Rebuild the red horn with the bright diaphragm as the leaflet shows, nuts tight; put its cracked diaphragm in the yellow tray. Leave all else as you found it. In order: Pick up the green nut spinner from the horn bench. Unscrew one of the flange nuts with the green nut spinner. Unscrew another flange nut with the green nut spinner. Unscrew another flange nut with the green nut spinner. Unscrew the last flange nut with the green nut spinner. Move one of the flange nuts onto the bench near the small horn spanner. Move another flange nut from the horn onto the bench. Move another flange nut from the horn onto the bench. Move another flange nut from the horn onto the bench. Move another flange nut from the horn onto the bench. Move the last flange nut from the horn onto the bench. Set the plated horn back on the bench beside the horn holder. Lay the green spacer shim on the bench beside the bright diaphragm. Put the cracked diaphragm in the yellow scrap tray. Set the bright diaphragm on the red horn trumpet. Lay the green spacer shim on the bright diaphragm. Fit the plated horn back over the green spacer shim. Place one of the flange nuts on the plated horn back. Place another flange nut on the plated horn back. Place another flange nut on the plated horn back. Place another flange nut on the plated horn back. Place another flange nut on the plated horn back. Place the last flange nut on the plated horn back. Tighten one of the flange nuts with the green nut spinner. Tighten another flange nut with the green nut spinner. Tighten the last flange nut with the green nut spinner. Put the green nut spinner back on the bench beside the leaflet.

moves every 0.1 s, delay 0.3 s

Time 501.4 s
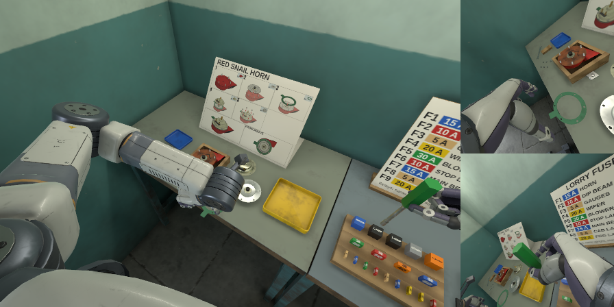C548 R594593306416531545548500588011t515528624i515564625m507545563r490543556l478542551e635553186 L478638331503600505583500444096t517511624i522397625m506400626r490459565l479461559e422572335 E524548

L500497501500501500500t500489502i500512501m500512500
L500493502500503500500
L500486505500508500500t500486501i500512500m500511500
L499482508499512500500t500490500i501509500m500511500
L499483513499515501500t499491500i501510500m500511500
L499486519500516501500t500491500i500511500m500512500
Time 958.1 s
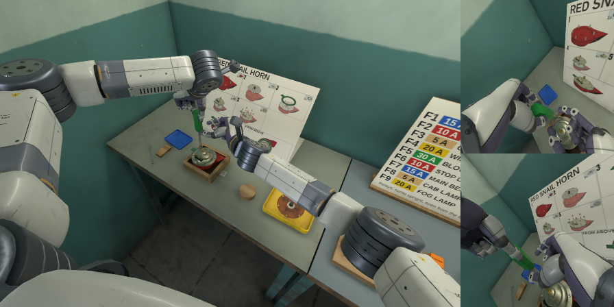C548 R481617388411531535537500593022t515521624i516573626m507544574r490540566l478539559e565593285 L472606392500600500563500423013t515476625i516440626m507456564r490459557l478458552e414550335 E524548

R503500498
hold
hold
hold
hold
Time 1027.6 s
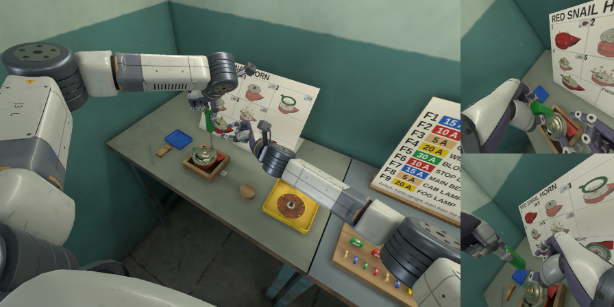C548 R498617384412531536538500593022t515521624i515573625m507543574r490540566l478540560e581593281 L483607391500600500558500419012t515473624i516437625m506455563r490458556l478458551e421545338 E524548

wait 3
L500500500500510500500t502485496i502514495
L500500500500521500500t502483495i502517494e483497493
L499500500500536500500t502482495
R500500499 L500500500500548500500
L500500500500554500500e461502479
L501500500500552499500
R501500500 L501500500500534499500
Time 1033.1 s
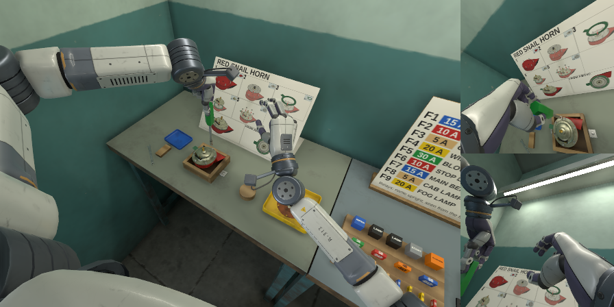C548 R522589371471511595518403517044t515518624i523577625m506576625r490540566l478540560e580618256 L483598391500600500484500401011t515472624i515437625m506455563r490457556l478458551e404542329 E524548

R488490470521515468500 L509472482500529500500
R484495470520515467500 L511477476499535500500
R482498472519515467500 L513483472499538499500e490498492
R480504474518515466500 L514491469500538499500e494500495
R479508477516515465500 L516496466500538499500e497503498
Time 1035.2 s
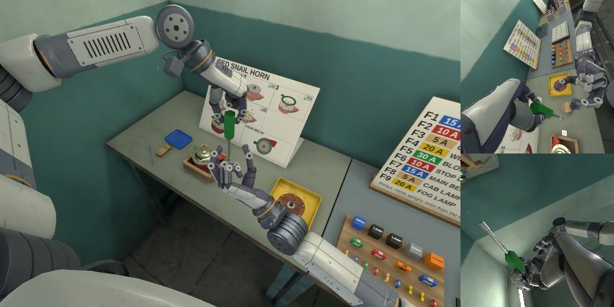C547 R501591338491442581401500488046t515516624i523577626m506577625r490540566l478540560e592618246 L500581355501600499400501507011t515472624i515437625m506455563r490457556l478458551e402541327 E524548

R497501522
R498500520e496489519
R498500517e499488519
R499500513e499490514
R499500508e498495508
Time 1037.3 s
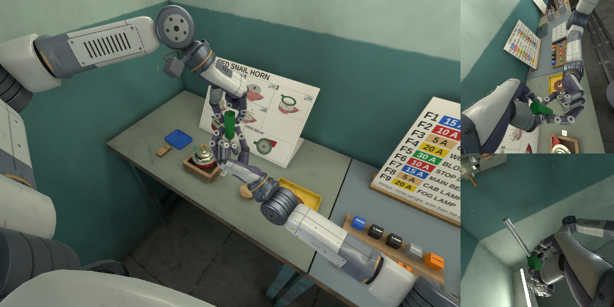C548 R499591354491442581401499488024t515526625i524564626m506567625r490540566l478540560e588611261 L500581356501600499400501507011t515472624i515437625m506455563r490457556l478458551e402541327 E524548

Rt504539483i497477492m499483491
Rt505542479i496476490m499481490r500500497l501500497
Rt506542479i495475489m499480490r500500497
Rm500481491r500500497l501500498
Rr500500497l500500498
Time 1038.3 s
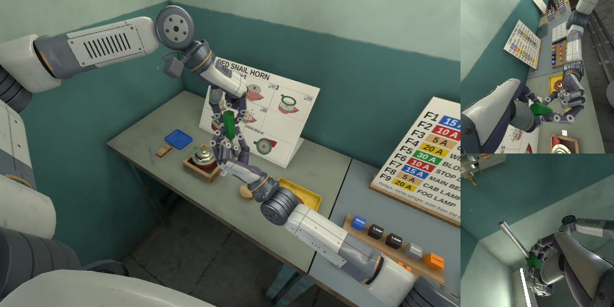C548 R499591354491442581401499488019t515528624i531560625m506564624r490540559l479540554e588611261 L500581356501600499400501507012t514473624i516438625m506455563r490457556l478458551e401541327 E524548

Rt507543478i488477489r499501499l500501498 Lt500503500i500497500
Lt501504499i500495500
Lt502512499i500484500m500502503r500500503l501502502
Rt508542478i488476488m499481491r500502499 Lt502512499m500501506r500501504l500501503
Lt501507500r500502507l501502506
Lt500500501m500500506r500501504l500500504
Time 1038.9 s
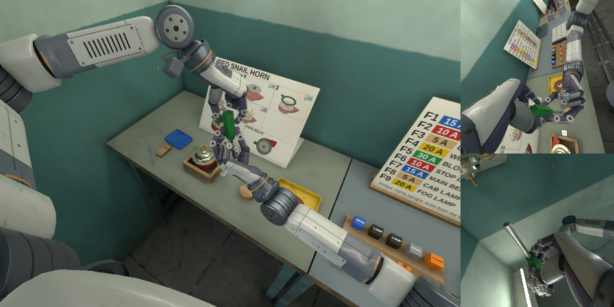C548 R499591354491442581401499488018t514528624i531559625m506564625r490542557l478541551e588611261 L500581356501600499400501507018t513478624i515435625m506455563r490457556l478458551e402541327 E524548

Rt510541479i491473488 Lm500500506r500500503l500500502
Lt500498500r500500502l500500502
Lm500500503
Ri492471486 Lr500500502
Lr500500502l500500501
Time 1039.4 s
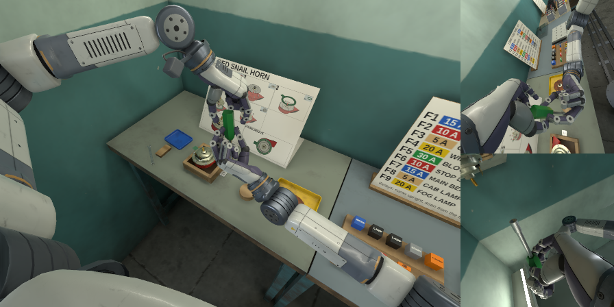C548 R499591355491442581401499488018t515529624i527562626m506564625r490543556l478541551e588611261 L500581355501600499400501507033t515487625i515421625m506456571r490459563l478460557e402541327 E524548

Rt504541479m499484492
L500497500r500501501
L500494500l501501501
L500488500
L499484500
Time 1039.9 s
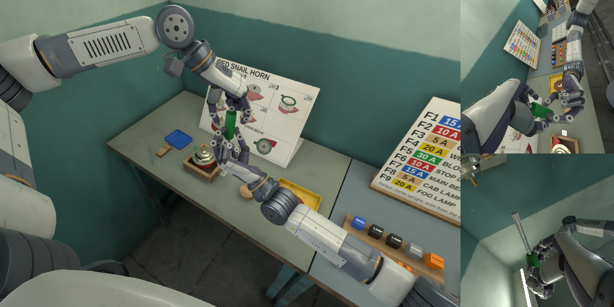C548 R499591354491442581401499488018t519529624i526563626m506562624r490543556l478541551e588611261 L500581355501600499400501507032t515486624i515421625m506456574r490459566l478460559e402541327 E524548

L495479503
Rt503541479m500485493 L491477506
L486479510
L484483511
L485487510
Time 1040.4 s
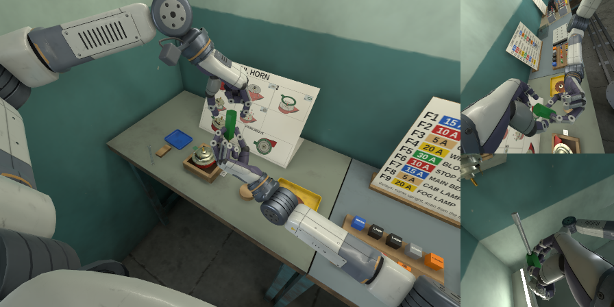C548 R499591354491442581401499488018t519529624i525563626m505562624r490543556l478541551e588611261 L499575356501600499400501507032t515486624i515421625m506456574r490460566l479461560e402540327 E524548

Rt502541479 L489491507
L494496504
hold
hold
hold
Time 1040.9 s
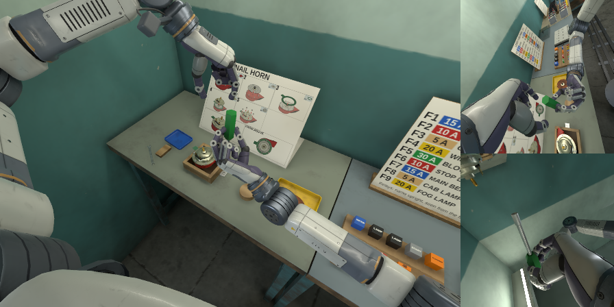C548 R499591354491442581401499488018t519529624i525563626m506562624r490543556l478541551e588611261 L492566361501600499400501507032t515486624i515421625m506456574r490460566l479461560e400538326 E524548

R504496500500500504500
R510491500499500509500
R519484500498501517500
R527479500497501524500t502541480m500485493
R536476500497500530500
R543476500497500534500
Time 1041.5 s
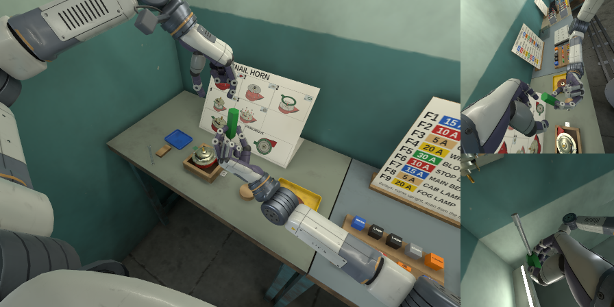C548 R501589355494442582401493488018t518529624i526563626m506562624r490543556l478541551e588611260 L492566361501600499400501507032t515486624i515421625m506456574r490460566l479461560e400538326 E524548

R548479500496501538500
R550484500496501539500
R551490500497501539500e484517483
R552497500497501540500
R551504500496501540500
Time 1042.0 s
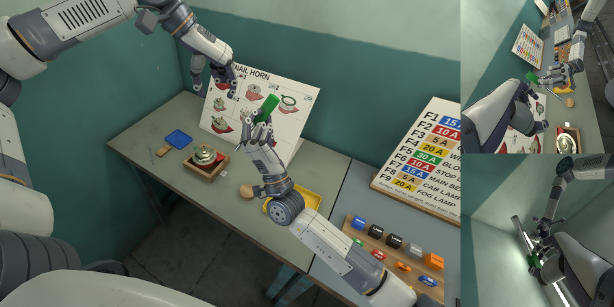C548 R522578355524454585419442491018t515529624i526562626m506563625r490543556l478541551e586616254 L492566361501600499400501507032t515486624i515421625m506456574r490460566l479461560e400538326 E524548

R550509499496501541500
R546516499496501541500
R543522499496501541500
R538526498497501541500
R534530497497501541500e485507491
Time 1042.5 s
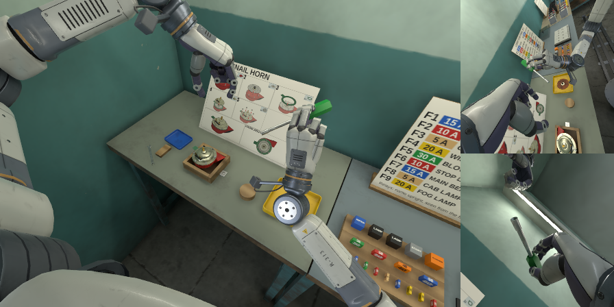C548 R549579355547486587476403498018t514529624i526562626m506564625r490543556l478541551e579624245 L492566361501600499400501507032t515486624i515421625m506456574r490460566l479461560e400538326 E524548

R528535497496501541500e498502496 Le499497499
R522537497496501540500e506499499
R515539496496501541500t508540480i494471486m499482491e506499499
R508540495496500541500e506499499
R501539495496500540500e506499499
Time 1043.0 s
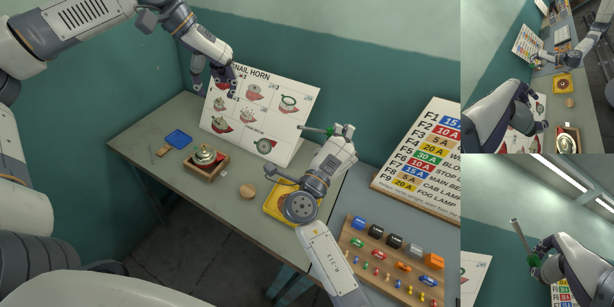C548 R569595354543527586547412504018t513530624i526562626m506564625r490543556l478541551e571628240 L492566361501600499400501507032t515486624i515421625m506456574r490460566l479461560e400538326 E524548

R496537496497501539500e507498501
R492534502497501535500i497472487e504497504
R490532510497500530500e502496509
R490528521497500521500e496495516
R491524529498500514500e491495521
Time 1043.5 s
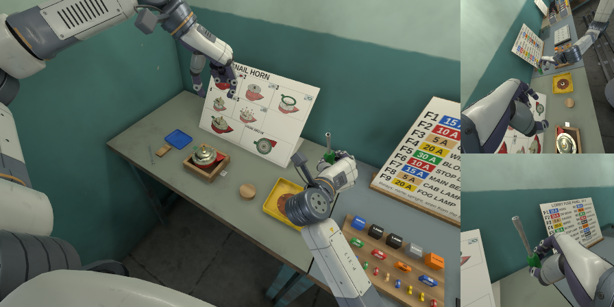C548 R571616352513553584594466507019t514529624i522563626m506563624r490543556l478541551e575627239 L492566361501600499400501507032t515486624i515421625m506456574r490460566l479461560e400538326 E524548

R493521532e489494522
R496520529
R499519520500500500500
R500516511
R500512504
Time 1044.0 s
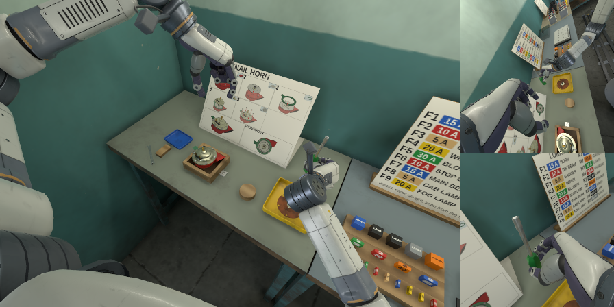C548 R566630363494557582600500507019t515529624i523563626m506563624r490543556l478541551e572625247 L492566361500600499400501507032t515486624i515421625m506456574r490460566l479461560e400538325 E524548

R500508501
hold
hold
R500500500
hold
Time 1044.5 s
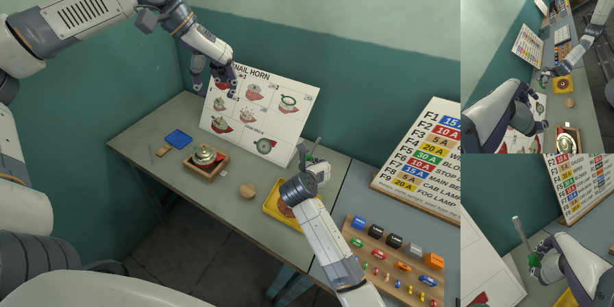C548 R565638369494557582600500507019t515529624i523563626m506563624r490543556l478541551e570624250 L492566361501600499400501507032t515486624i515421625m506456574r490460566l479461560e400538326 E524548

hold
R499501500498500500500
R499503499495500500500
R499506499492500500500
R498508499491500500500
R498508499493500500500
R499507499495500500500
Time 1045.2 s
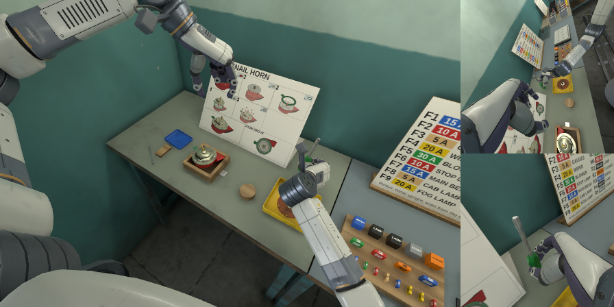C548 R565639368494560580600500507019t515529624i523563626m506563624r490543556l478541551e569624251 L492566361501600499400501507032t515486624i515421625m506456574r490460566l479461560e400538326 E524548

R500505499
R500503500
hold
hold
hold
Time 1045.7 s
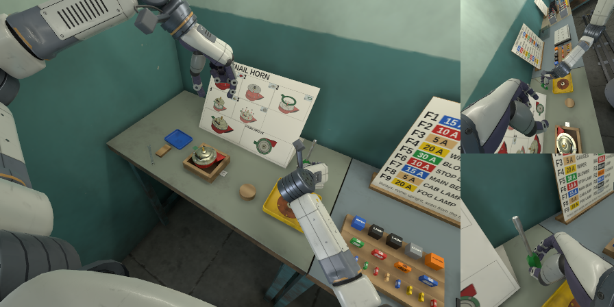C548 R565643368494568573600501507019t515529624i523563626m506563624r490543556l478541551e568623253 L492566361501600499400501507032t515486624i515421625m506456574r490460566l479461560e400538326 E524548

hold
Rt505531488i498478491m500487495
Rt502511497i499492498m500496499
Rt500499500i499501500m500501500
Rt500497500i499504500m500503500
Rt500496500i499505500m500505500
Rt501485499i500518498m500518500r500498504l500500503
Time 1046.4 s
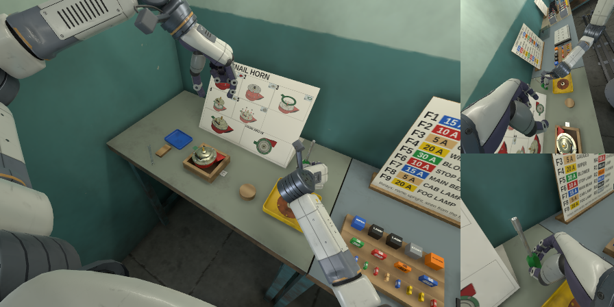C548 R564644368494568573600501507019t514528624i525562626m506564625r490543556l478541551e568623253 L492566361501600499400501507032t515486624i515421625m506456574r490460566l479461560e400538326 E524548

Rt501486500i500516499m500515501r500499503l500499503
Rt500491500i500510499m500509500r500498507l501498506
Ri500502500r500499504l500499504
Rr500500504l500500503
Rr500500502l500500502
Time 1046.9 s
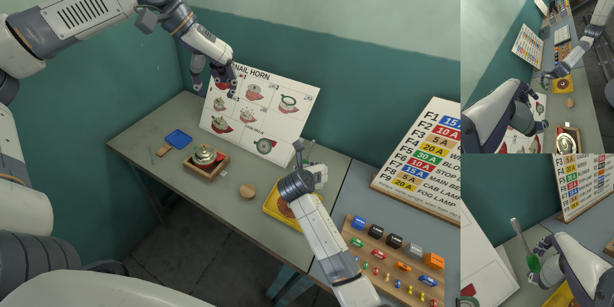C548 R564643368494568573600501507048t515515624i523579625m506579625r490542559l478541553e568623253 L492566361501600499400501507032t515486624i515421625m506456574r490460566l479461560e400538326 E524548

Rr500500502
hold
Rr500499501l501500501
Rr500499501
hold
Rr500500501l500499501
R500498498
R500496496
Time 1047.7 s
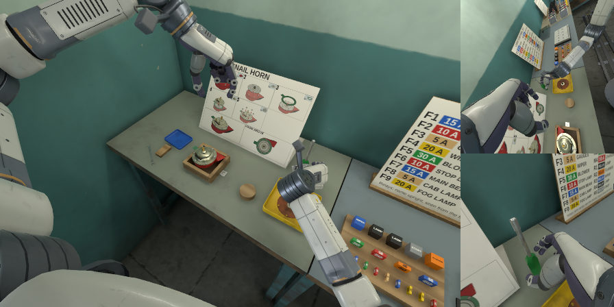C548 R564643368494568573600501507053t515513624i523581625m506580625r490540565l479540559e568623253 L492566361501600499400501507032t515486624i515421625m506456574r490460566l479461560e400538326 E524548

R501494493e506501496
R501491490
R502486486
R502483482
R502479477
R502476474e516501487
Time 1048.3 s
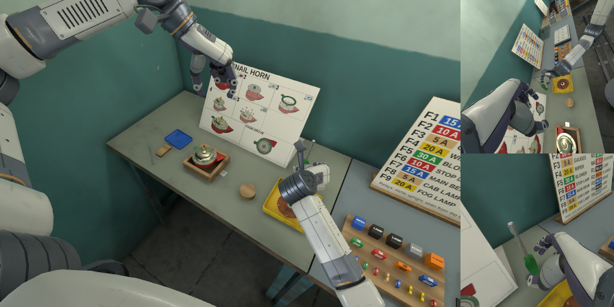C548 R565641365494568573600501507053t515513624i523581625m506580625r490540566l479539560e569624251 L492566361501600499400501507032t515486624i515421625m506456574r490460566l479461560e400538326 E524548

R502475474e523497491
R502478476e519498492
R502484482e510500493
R501489488
hold
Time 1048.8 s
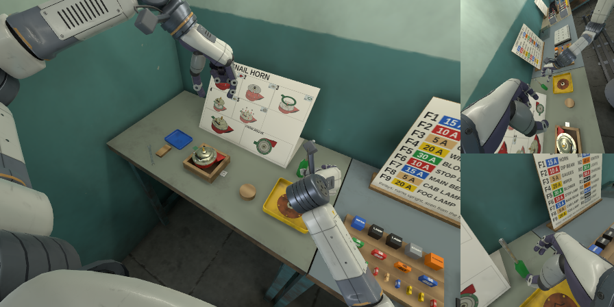C547 R566630353494568573600501507053t515513624i523581625m506580625r490540566l479539560e576625245 L492566361501600499400501507032t515486624i515421625m506456574r490460566l479461560e400538326 E524548

hold
L500500500
R500500500
hold
hold
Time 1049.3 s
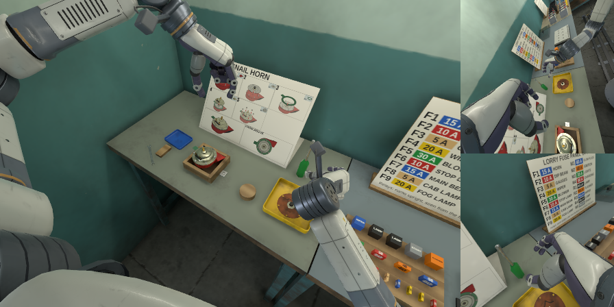C547 R566625348494568573600501507053t515513624i523581625m506580625r490540566l479539560e579625243 L492566361501600499400501507032t515486624i515421625m506456574r490460566l479461560e400538326 E524548

hold
hold
hold
hold
hold
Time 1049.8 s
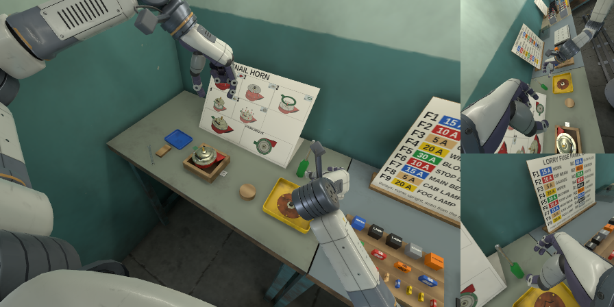C547 R566625348494568573600501507053t515513624i523581625m506580625r490540566l479539560e579625243 L492566361501600499400501507032t515486624i515421625m506456574r490460566l479461560e400538326 E524548

hold
hold
hold
hold
hold
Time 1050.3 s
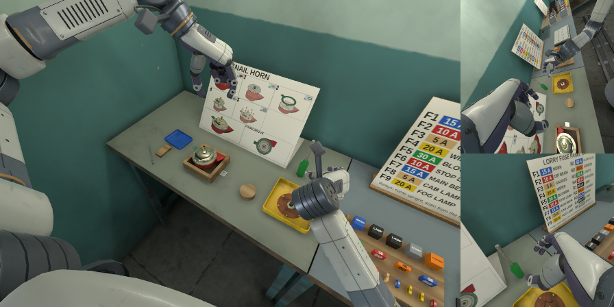C548 R566625348494568573600501507053t515513624i523581625m506580625r490540566l479539560e578625243 L492566361501600499400501507032t515486624i515421625m506456574r490460566l479461560e400538326 E524548

done
